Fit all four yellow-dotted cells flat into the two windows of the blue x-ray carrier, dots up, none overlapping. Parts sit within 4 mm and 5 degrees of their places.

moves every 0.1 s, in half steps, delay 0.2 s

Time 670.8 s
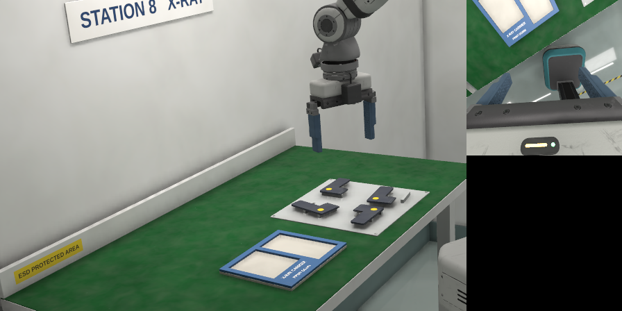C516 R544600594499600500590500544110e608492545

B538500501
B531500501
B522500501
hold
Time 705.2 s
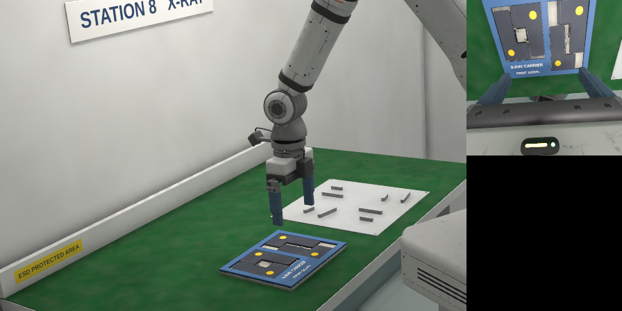C516 R519640608499600500560500580110e568507579

hold
hold
hold
hold
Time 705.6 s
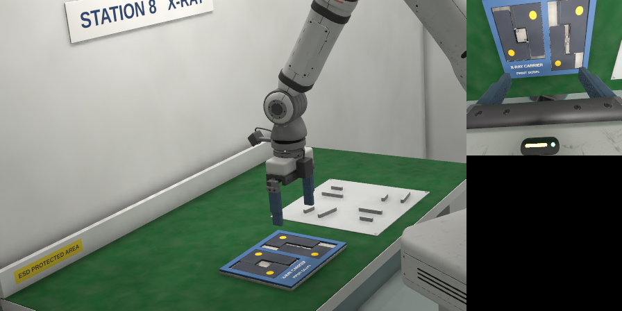C516 R519640608499600500560500580110e568507579

done
